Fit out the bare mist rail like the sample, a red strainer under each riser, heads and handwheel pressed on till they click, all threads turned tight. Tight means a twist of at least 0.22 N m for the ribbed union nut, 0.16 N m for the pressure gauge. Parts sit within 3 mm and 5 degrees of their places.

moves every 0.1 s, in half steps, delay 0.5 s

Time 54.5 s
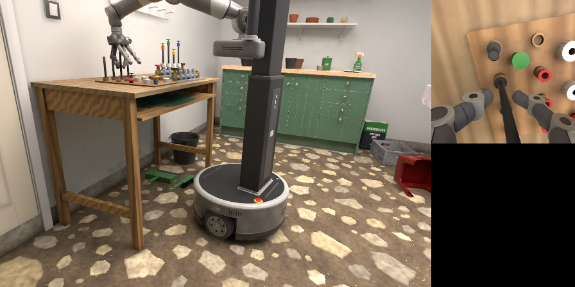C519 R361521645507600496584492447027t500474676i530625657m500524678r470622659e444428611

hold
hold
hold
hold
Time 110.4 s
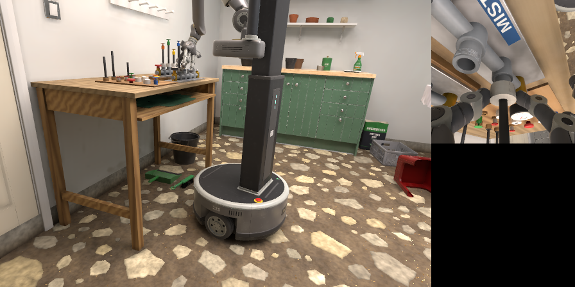C519 R444522677457586474543495410032t500471675i530599675m500526678r470601674e479379639

Rt500513496m500479493r500496502
Rt500510497m500484495r500497501
Rt500503499m500494499r500500499
R501500501500496500500t500499500m500501500r500503499
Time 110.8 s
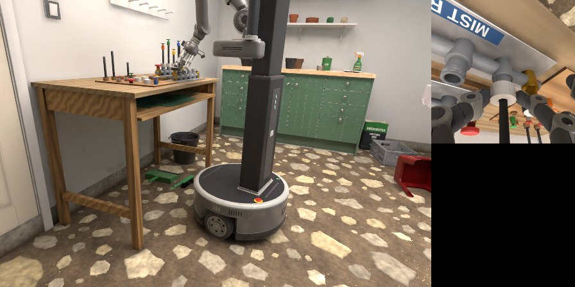C519 R444522676451586488515495401032t500471676i530596676m500526678r470598675e481377634

R500500503500480500500t500498500m500502500r500503499
R498500504500460500500t500497500m500503499
R496500504500438500500t500497500
R494500505500420500500m500502500
R494500505500414500500i500514492m500502500r500513493
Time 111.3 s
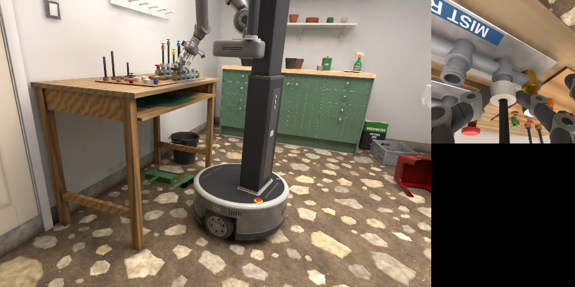C519 R444522676451587488515495401034t500470676i530595676m500528679r470597675e481377634

R494500505499414501500i500517491r500516490
R493500504497412500500i500517490r500519487
R491500503499412499500i500515490r500514490
R492502500500414500500i500513490r500511492
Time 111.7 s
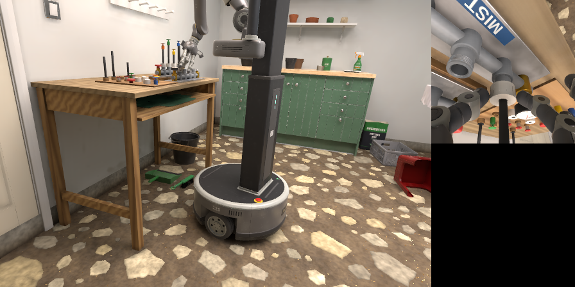C519 R444522677461587469556495417040t500467676i530595676m500530678r470598675e478381642

R493500498500414500500i500510492r500506495
R494500500500416500500
R493500498500420500500r500502498
R494500497500436500500r500504496
